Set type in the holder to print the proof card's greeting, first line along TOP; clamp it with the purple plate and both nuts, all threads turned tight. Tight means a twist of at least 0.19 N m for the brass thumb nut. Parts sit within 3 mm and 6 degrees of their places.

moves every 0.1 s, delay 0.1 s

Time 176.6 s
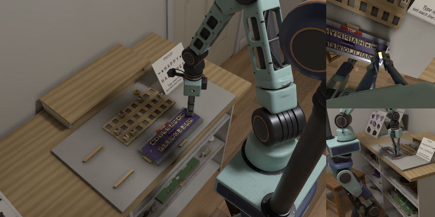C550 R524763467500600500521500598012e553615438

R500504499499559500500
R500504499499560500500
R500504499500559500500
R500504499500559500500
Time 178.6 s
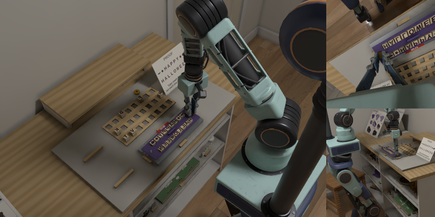C550 R524763466500600499417500444012e520621417

R499499501
R498493502500498500500
R491485506500486500500
R482482511500473500522
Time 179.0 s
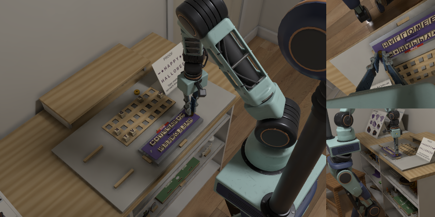C550 R523761467500600499420500440012e521620416

R475488516500462500500
R471496518500455500500
R471499519500452501500
R470500520500451501500
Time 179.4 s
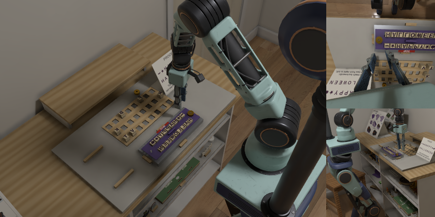C550 R512756474501600499468500405034e521620416

R470500520501452501500
R470500519501452501500
R471500519500452501500
R470500519500451500500
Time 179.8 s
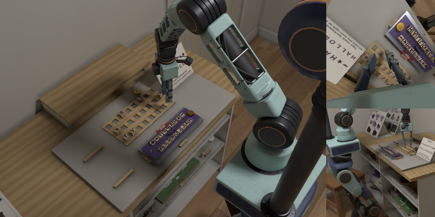C550 R499756483500600500540500408034e521623424

R470500519501452501500
R471500518500453501500
R471500519500452501500
R470500520501452501500
